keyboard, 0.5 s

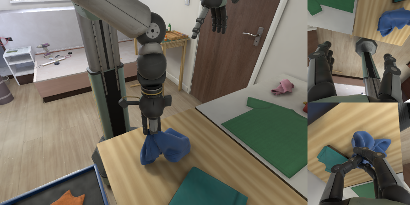R -5 403 393, 0 100 -1, -13 1 99, 0, tips 0 -1 141, 23 -4 142, 0 17 148, -23 2 143. L 213 162 695, 0 100 0, -80 0 -60, 126, tips 0 76 145, 23 -74 147, 0 -74 147, -23 -74 147. Base. Camera 594, 0 59 81, 100 0 0

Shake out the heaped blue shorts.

R> a2 r29 w8 q3
